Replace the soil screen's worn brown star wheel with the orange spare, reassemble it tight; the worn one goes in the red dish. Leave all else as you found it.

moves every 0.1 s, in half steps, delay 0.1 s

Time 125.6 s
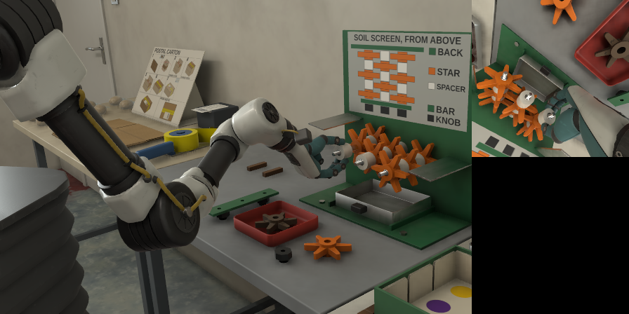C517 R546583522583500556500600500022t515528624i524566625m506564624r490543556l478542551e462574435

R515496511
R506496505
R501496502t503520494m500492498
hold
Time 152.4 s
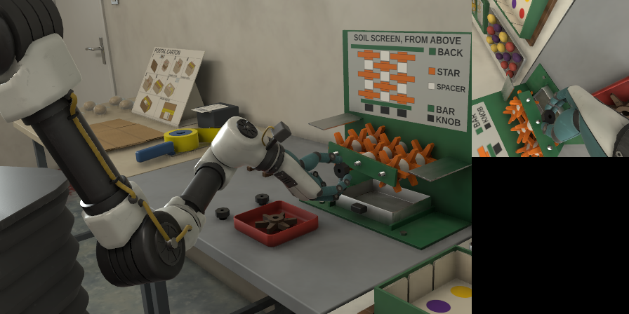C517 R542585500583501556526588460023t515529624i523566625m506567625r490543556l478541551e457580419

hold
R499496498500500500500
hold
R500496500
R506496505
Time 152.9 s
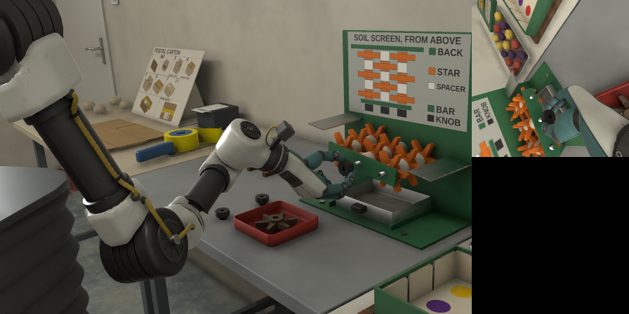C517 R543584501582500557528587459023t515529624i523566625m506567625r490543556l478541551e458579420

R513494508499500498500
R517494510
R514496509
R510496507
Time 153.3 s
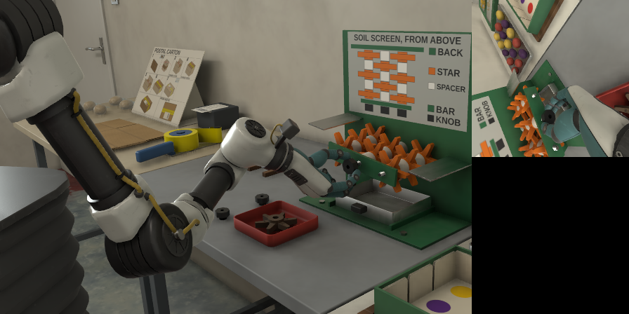C517 R546584503582500557529586459023t515529624i523566625m506567625r490543556l478541551e459578422

R506496505504500502500
R502496503525500517500
R503496500548500532500
R503498500559500541500
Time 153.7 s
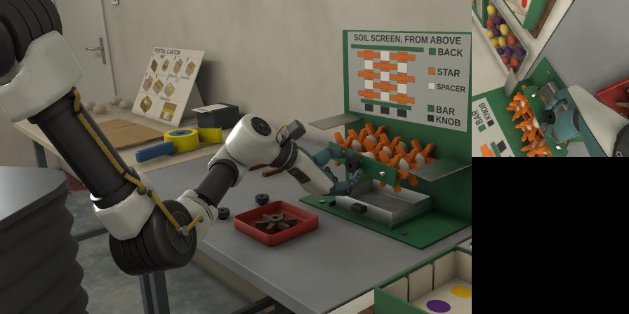C517 R547584503583500556522592467023t515529624i523565625m506566625r490543556l478541551e461578423

R501498502563500543500
R501498502563500543500
R501498502564498545500
R501498502563498543500
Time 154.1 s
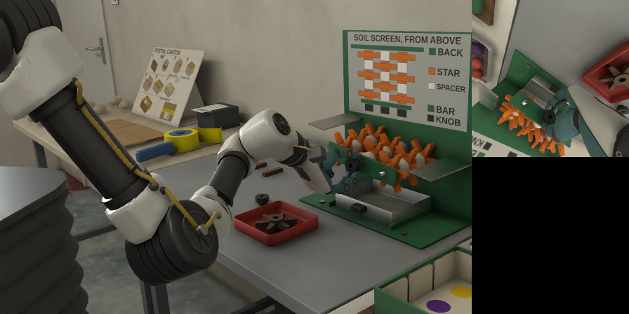C517 R548584503583500556494599509023t514528624i523565625m506566625r490543556l478541551e469575412

R501496502561500540500
R501496502540500528500
hold
R500496503504498502500
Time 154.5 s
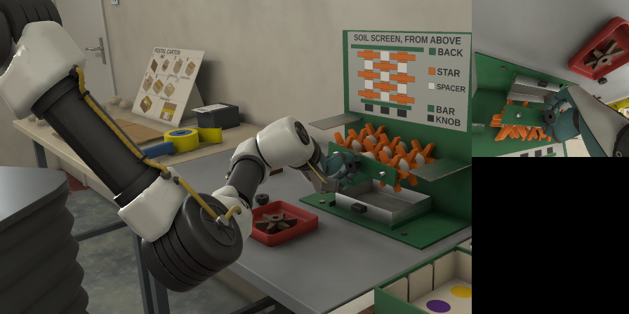C517 R548584503582501557472587540023t514529624i523565625m506567625r490543556l478541551e477569399

hold
hold
hold
R501496502499500498500t501511497i500495499m500494498
R501496502498500497500t501500500i500499500m500499500
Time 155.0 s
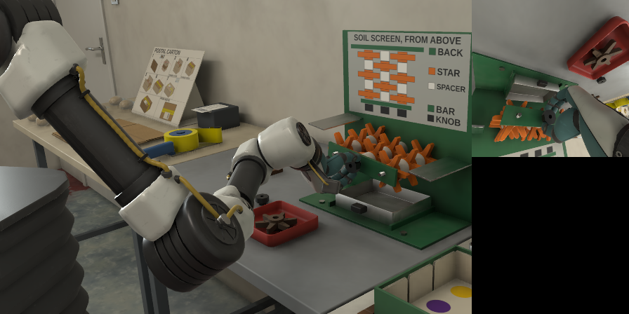C517 R548584503582500557471587540023t514528624i523565625m506567625r490543556l478541551e478568398

R500496503495500496500t500498500i500502500m500502500
R500496503490500493500t500496500i499504500m500504500
R498494501474500482500t500490500i500511500m500510500r500499502l500499501
R494494499456500470500t500490500i500511500m500509500r500497503l500498505
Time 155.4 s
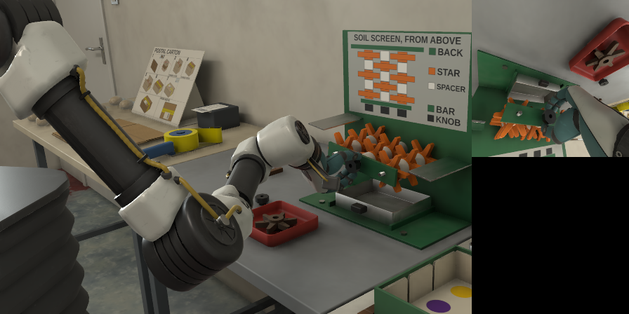C517 R548584503582500557475590536030t514525624i523569625m506570625r490543556l478541551e477569399

R490492500446500463500t501494500i500506500m501505500r500499505
R490490500446500463500i500501500r500499503
R493484500465502476500r500500502l501500502
R494480502485502489500m500499500r500500502l501500502
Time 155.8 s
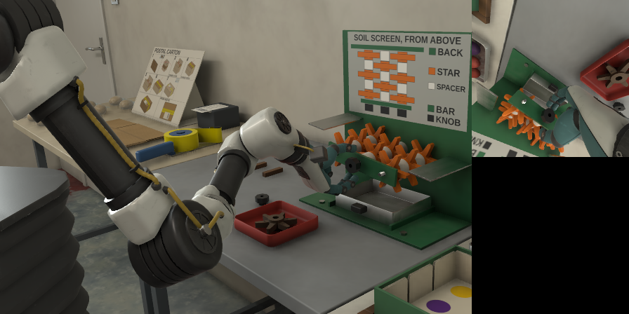C517 R547583503582500558498600503046t515517624i523577625m506578625r490541561l478539556e470574410

R486480515r500500502
R478482528r500500502l500500502
R478476531i500497500r500500502
R484468522i499494500r500500502l500500502
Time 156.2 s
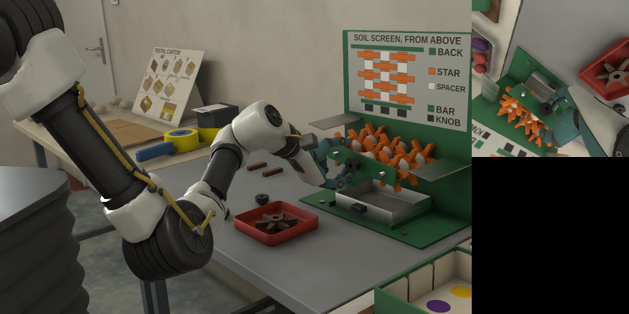C517 R544581506582500557500600499048t515517624i524582625m506577625r490541563l478539558e467576416

R493460507i499492500r500500502
R503460493i499491500
R516464474i500491499r500499501
R528474457i501493499
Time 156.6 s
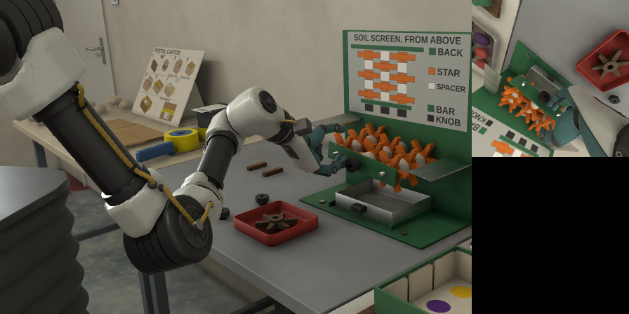C517 R543574508582500557500600500045t515517624i522576626m506577625r490541565l478539560e467575419

R534494448i502498500
R532512452i501502500
R527528466i500504500m502504501
R517538483i500505500m502508502
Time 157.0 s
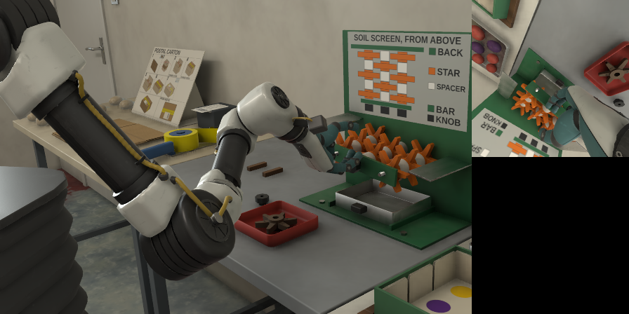C517 R549572499582500557500600500039t515517624i524573625m505570623r490540566l478539560e475571409

R506538501m501511502
R495534514500500500500m500512503
R483524527m500509502
R472514540m499505501
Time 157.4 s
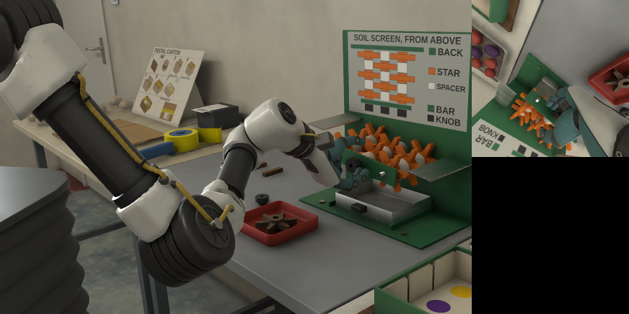C517 R550580498582500557500600499046t515517624i524577625m508580626r490540566l478539560e475571406

R467502546
R467490543m498497500
R476478532i499496500m499495499
R484470519i499493500m500495499
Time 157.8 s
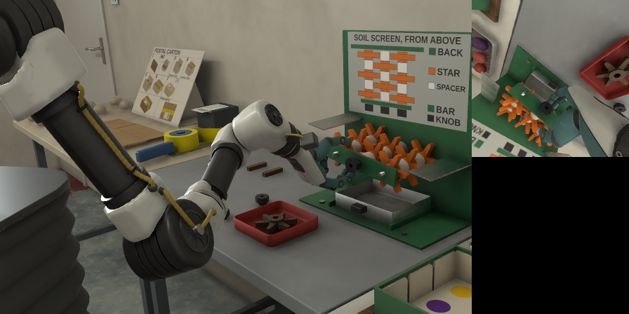C517 R545580507582500557500600499050t515517624i525583625m506581626r490540566l478539560e467576416

R495462506i499492500
R503460493i499490500
R516464474i500490500
R526474457
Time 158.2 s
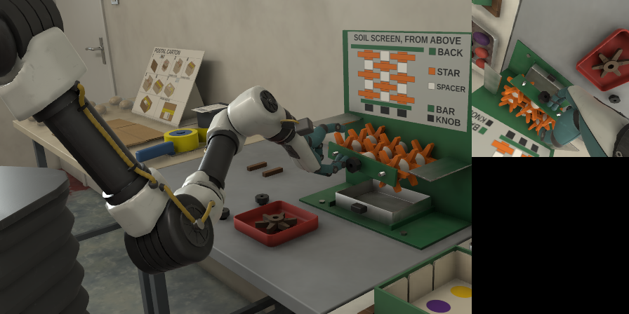C517 R544574508582500557500600500045t515517624i522576626m506577625r490540566l478539560e467575419

R533494449
R532512452i501503500
R527528466i501505500
R517538483m501508502
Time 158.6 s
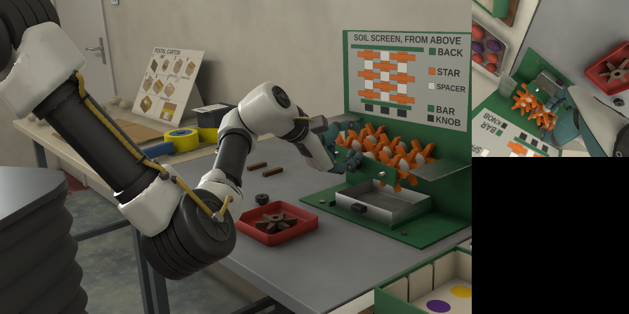C517 R549572499582500557500600500040t515517624i524573625m506570623r490540566l478539560e476571409

R506540501m501509503
R495536514i500501500m501511503
R484526529m500510502
R473516537m499507501
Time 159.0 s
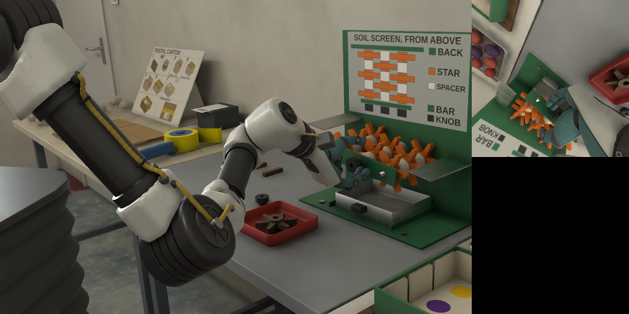C517 R551579498582500557500600499046t515517624i524577626m508578626r490540566l478539560e475571406

R477506529m498502500
R488500514m498498500
Rm499495499
Rm500495499
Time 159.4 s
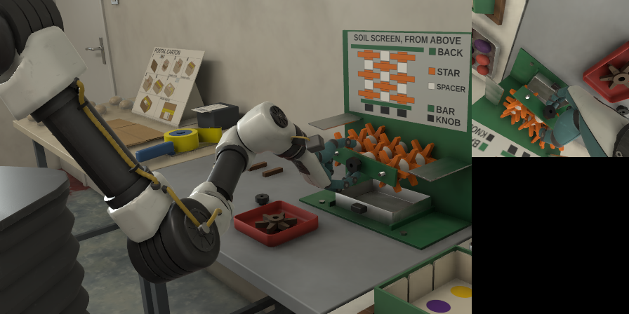C517 R547581503582500557500600499049t515517624i525579626m506582626r490540566l478539560e470575413

Ri498497499m500496499
R491494509m500496499
R480490524
R473480532i499497500m501496499
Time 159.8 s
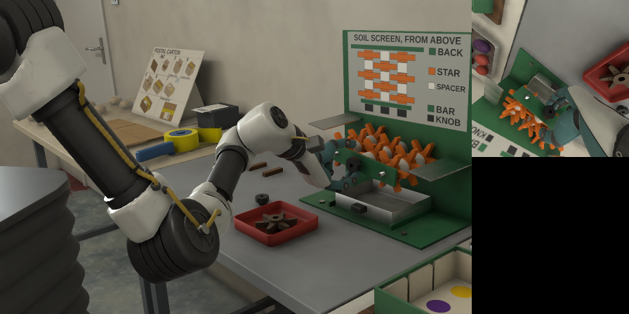C517 R547581504582500557500600499047t515517624i524579625m506578625r490540566l478539560e469575413

R477472526i499494500m500499500
R488464514i499492500
R498460501i499491500m500501501
R510462483i500491499
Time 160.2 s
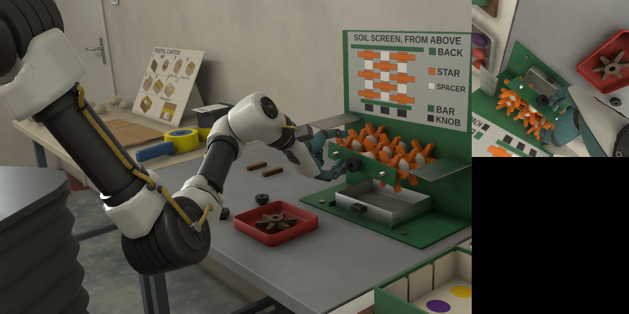C517 R543577509582500557500600500046t515517624i523579626m506576625r490540566l478539560e466576419

R521468465
R530486453
R533502449i502502501
R531518458i501504501
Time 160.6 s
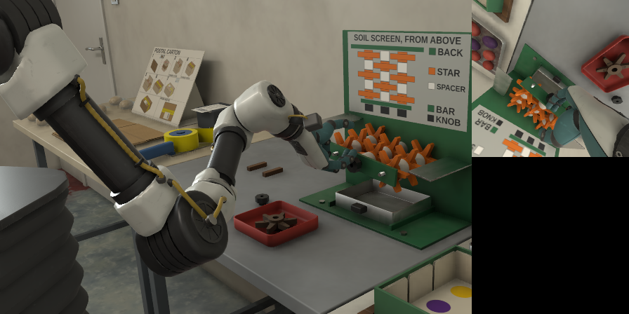C517 R547571503582500557500600501041t515517624i523571625m505573625r490540566l478539560e473573414

R523534474i501505500m502507501
R511540492i500503500m501509502
R500538507m501511502
R486530522m500511502
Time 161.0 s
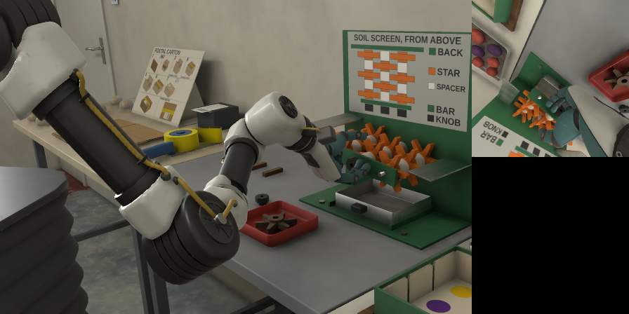C517 R551577497582500557500600500043t515517624i524576625m507573624r490540566l478539560e477570405

R476520535
R467508543
R467496546m498499500
R473486537m499497500
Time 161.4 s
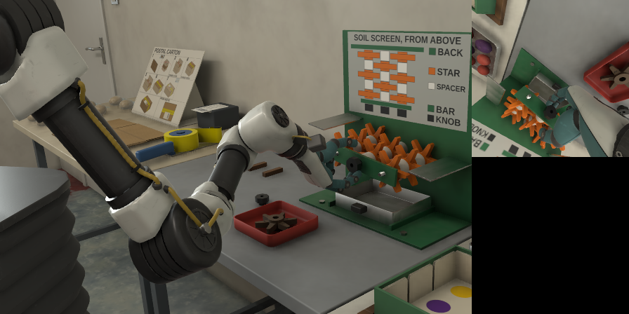C517 R547581504582500557500600499049t515517624i525580626m507583626r490540566l478539560e470574412

R480474527m499495499
R489464513i498493499
R498460501i499491499
R508462484i500491499m500499500
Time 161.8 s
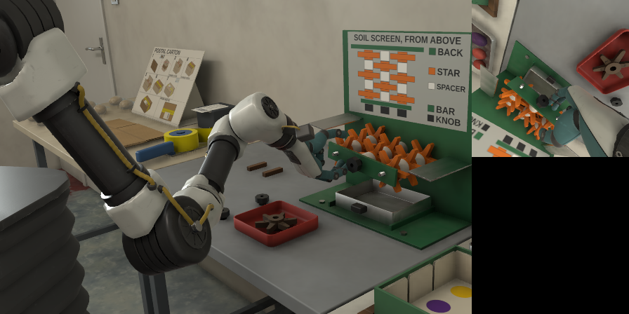C517 R544577509582500557500600500048t515517624i523581625m506578625r490540566l478539560e466576420

R521468465i501492500
R529484452
R534504448
R530520456i501503500
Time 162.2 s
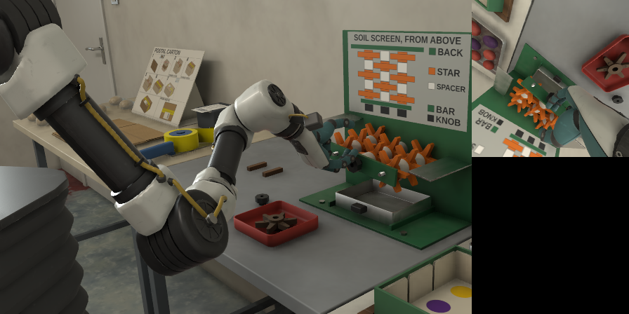C517 R547571503582500557500600501041t515517624i523572625m505574624r490540566l478539560e473572414

R523534471i500504500
R511540492i500504500m502508502
R500540507m502510503
R488534521m501510503
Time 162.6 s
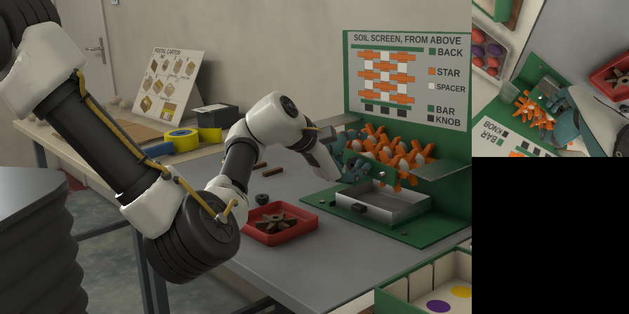C517 R551577498582500557500600500043t515517624i524576625m507573624r490540566l478539560e477570406

R476522535m500507502
R467510543
R465496547m498499500
R471484538m498496499
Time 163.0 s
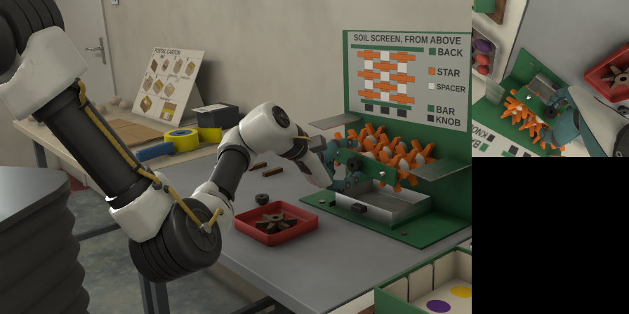C517 R547581504582500557500600499049t515517624i524579625m508583627r490540566l478539560e470574413

R480472527i499495500m499495499
R486476515i499494500m500496499
R486490515i500493500
R490512507i500494500
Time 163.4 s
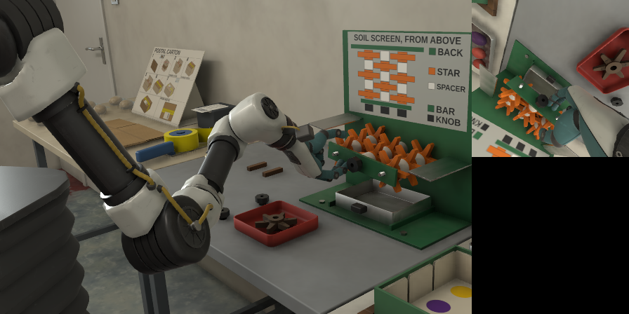C517 R544578510582500557500600500046t515517624i523578625m506577626r490540566l478539560e466576420

R501530492i500498500
R517532473487500492500i500501500
R528526460465500476500i500503500
R526514464446500463500
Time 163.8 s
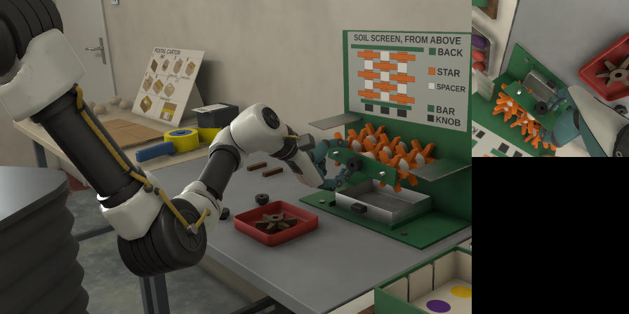C517 R545583507582500557504600494044t515517624i524575625m506577626r490540566l478539560e465576419

R512504479440500457500
R499496496447500464500t500505500i500495500m500495500
R496494501464500474500
R498496501479500485500t500505500i500495500m500495500
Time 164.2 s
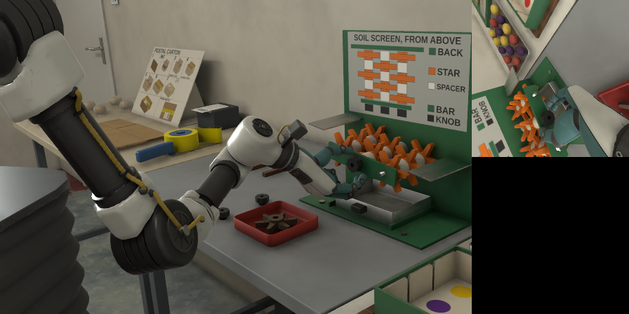C517 R548585504582500557529586459040t515519624i524574626m506574626r490540566l478539560e461577423

R499496498490500493500t500504500i500495500m500495500
Rt500504500i500495500m500495500
R497496500499502498500t500504500i500495500m500495500
Rt500504500i500495500m500494500
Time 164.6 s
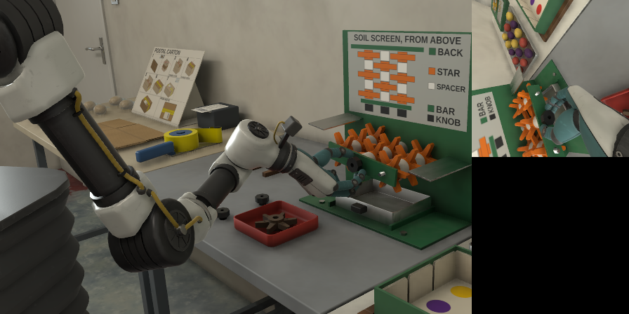C517 R548585504582500557533582453029t515524624i524568626m506568626r490540566l478539560e460578425

Rt500499500i500495500m500494500
Rt500510498i499495499m500495498
R497496500504500502500t503532489i498485495m499486493r500501498l501500498
R497494500522500514500t506549474i497476489m499478487r500500497
R497496500539500526500t507552469i496474487m499474485r500500497l501500497
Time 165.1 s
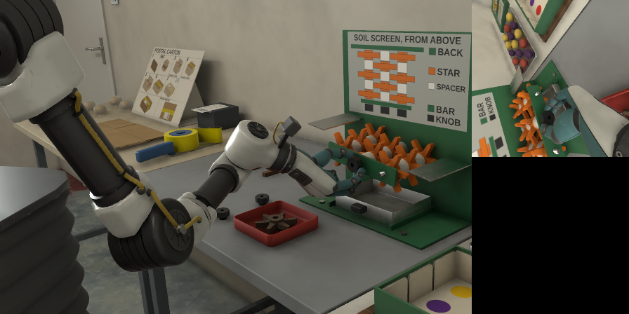C517 R548585504582500557532582453023t516526624i524564626m506565625r490540565l479539559e460578425

R497496500549500534500t507552468i494473487m496472484r500500497
R496496498553498536500t509552468i492475489m495470484r500500497l501500498
R497498500553498536500i492476489r500500497l500500498
R496498501553500536500i495474488r500500497l500500498
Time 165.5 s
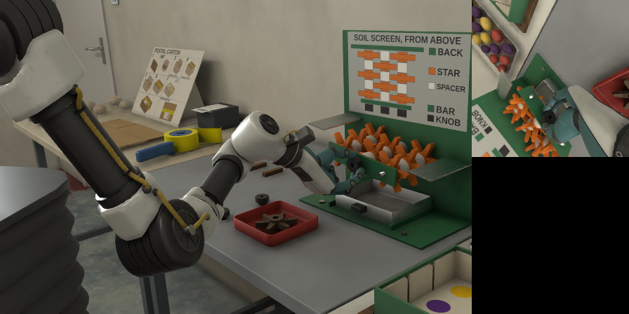C517 R548584504582500557514597480020t513529624i525562625m507566625r490540561l479539556e465577419

R494498502553500536500
R497498502553498536500t510551468r500501497l500501498
R496498501553498536500
R496496501553498536500
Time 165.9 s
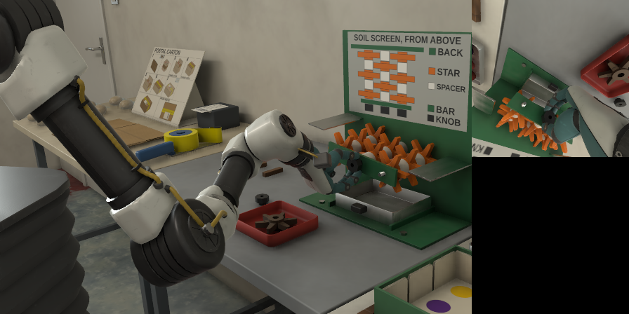C517 R549585504582500557489598516020t514528624i524562625m506565625r490540558l479540553e472573408

R495496504553500536500r499501499l500501499
R495496504549500534500
R495494504534498523500
Rt514552468r500502499l500501499
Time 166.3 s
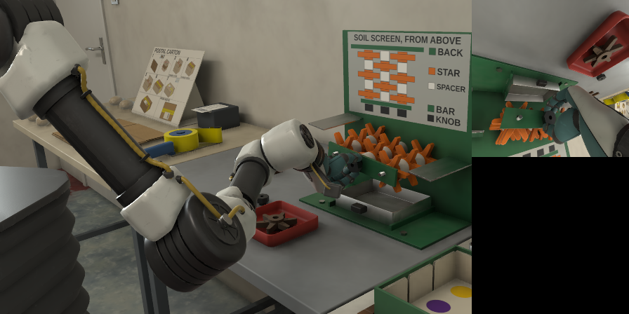C517 R549585503583501556467582547020t511528624i524561625m506566626r490542557l478541552e479568397

hold
R494492505t517552467m498469482
hold
Rt509530489i498487495m499483493
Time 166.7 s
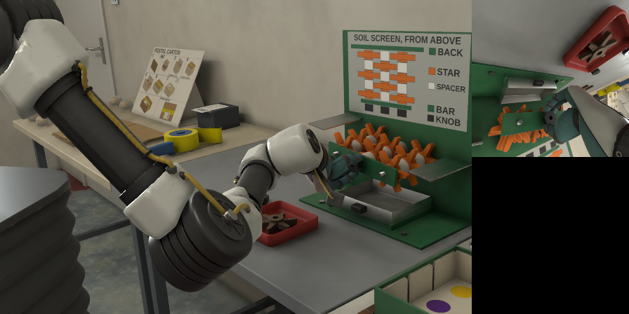C517 R549585503582501557463577552020t509528624i524560625m506566626r490543556l478542551e480566395

R494492505500500497500t499500500i500499500m500499500
R495492504498500494500t499498500i499502500m500502500
R495492504496500495500t499497499i499504500m500504500
R489492498496500495500t501492499i500510500m500510499r500499502l500499501
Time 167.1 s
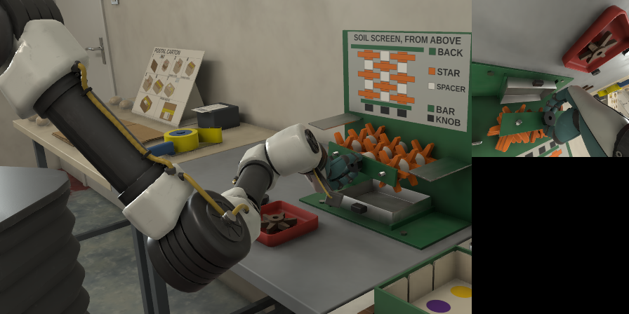C517 R548585504582501557464578551025t510525624i525562625m507567626r490543556l478542551e479567396

R475494486t504488499i500516499m500512499r500496504l501497503
R457498482500506507500t505492500i499515499m500506499r500499505l500499503
R440500492503514525500t503498501i499505500r500499503l501498504
R427502508506522543500t502501501i500498501r500500502l501499505
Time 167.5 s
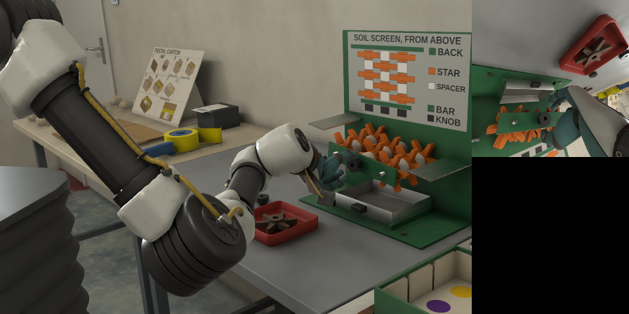C517 R544585502583501556464578551049t513515623i524579625m507578625r490540560l478540554e478567393

R421504520506528553500t501502501r500500502
R420506526505530558500t501502500i500501500r500500505l500500503
R422506529505530561500t501513498i499496499m500495499r500500503l500501501
R423508531503530562500t500503500i500497500m500497500r500500503l500500501
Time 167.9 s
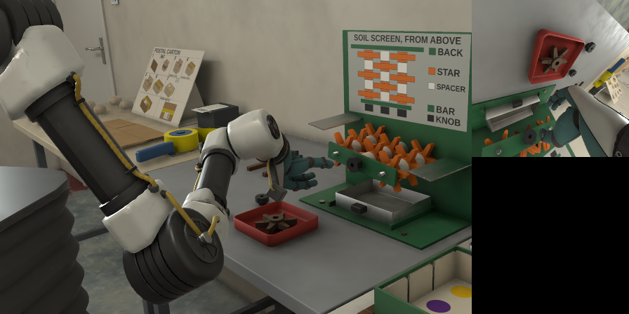C517 R529587504587528542451562561046t515517624i524577625m507578625r490541563l479539559e470574400

R423506531501528563500t501512498i499493499m499494499r499500500l500500499
R425508529500526564500t500496501i500499501m500500501r500500501l500500501
R428508530498524563500
R427512533497522564500
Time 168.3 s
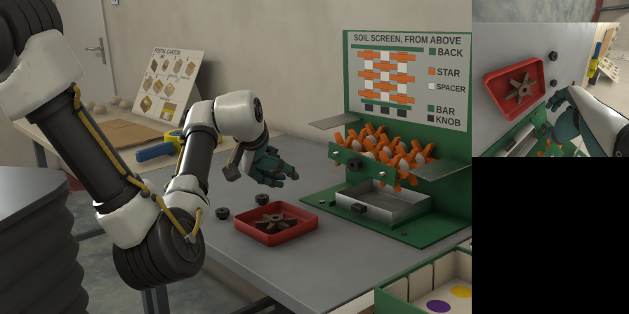C517 R513590509573563526442537572031t516526623i523572625m506572624r490540565l478539559e464577414

R426514534494520564500
R425514532490516564500
R426518531488514563500
R431520530487510557500
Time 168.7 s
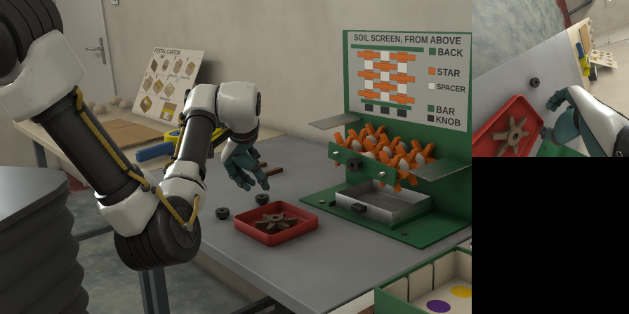C517 R498595515542590514441515579039t515520624i523574626m507574625r490541566l478539560e462576425

R435522530486508552500
R447522526488504541500
R461522518491502529500
R475518510495500516500
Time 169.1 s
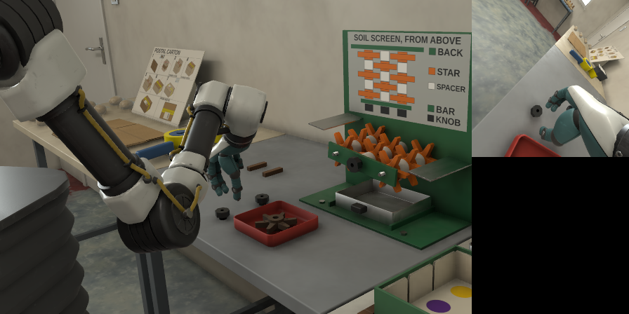C517 R484600520508600503443502582040t515520624i523574626m507574625r490541566l478539560e462575434

hold
R496500498500500503500
hold
R499496498
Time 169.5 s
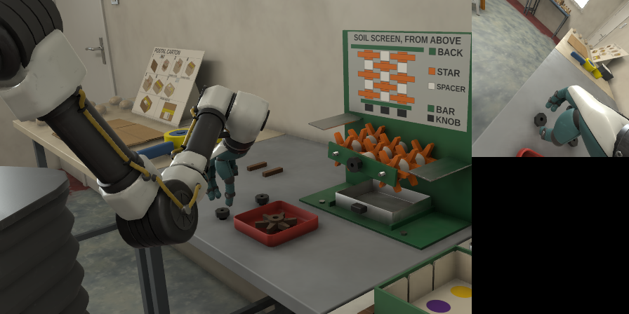C517 R481603522500600500443500582040t515520624i523574626m507574625r490541566l478539560e461574436

R497500500
R497516500500498497500
R497532500499496498500t500505500i500494500m500495500
R497538500
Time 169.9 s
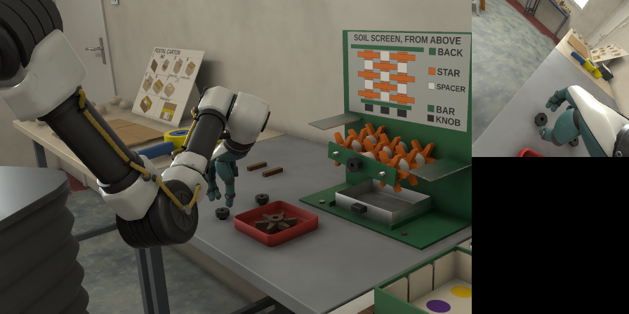C517 R481604522500600500443500582040t515520624i523574626m507574625r490541566l478539560e461574436

R497532500t500505500i500493500m500495500
R496520498502502499500t500504500i500493500m500495500
R497504500502504499500t500504500i500493500m500495500
Rt500499500i500498499m500495500
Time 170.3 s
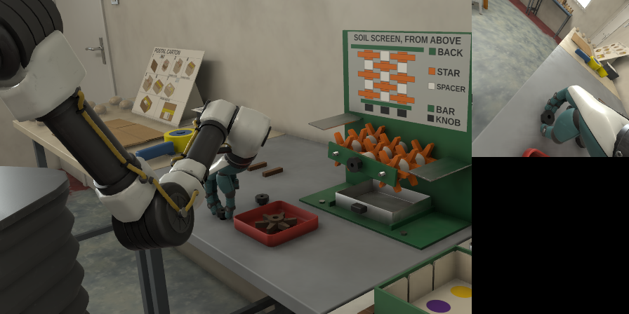C517 R481611522500600500442500581027t515525625i524566626m507568625r490541566l478539560e459575435

Rt500505499i500496499m500498499l501500499
Rt501515497i499493498m499496498r500500497l501500498
Rt502523493i499490497m499493496l501500497
Rt502523493i498489496m499491496r500500497
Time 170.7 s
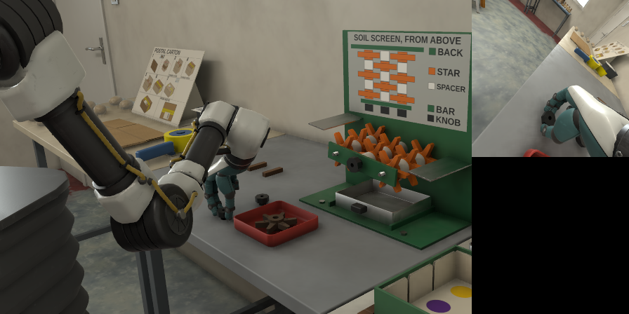C517 R481611522500600500443500582024t515526625i524563626m506566625r490541565l479539559e459575435

Rt502522493i498488496m500489496r500500497l501500497
Ri498487496r500500497
R498496497r500500497l500500498
Ri498488496r500500497l500500498
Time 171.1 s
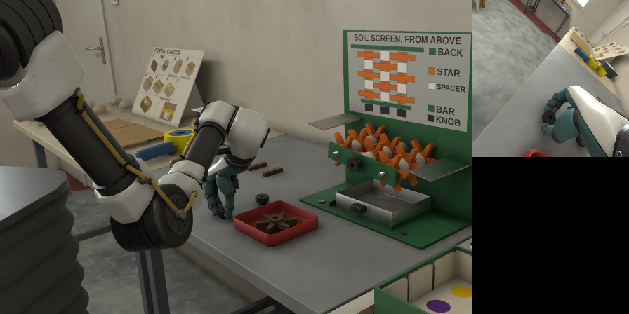C517 R481611522500600500443500582022t515527624i524563626m506566625r490540561l479539555e459575435

hold
R497496500t503522493r500501497l500501498
hold
hold
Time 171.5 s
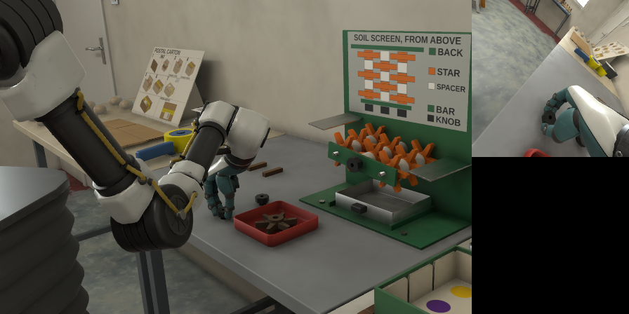C517 R481611521501600500443500582022t515527624i524562626m506566625r491540558l479540553e459575435

R499478498500500497500r499501499l500501499
R505462496502496489500
R517454493503488470500
R527458490503480453500r500501499l500501499
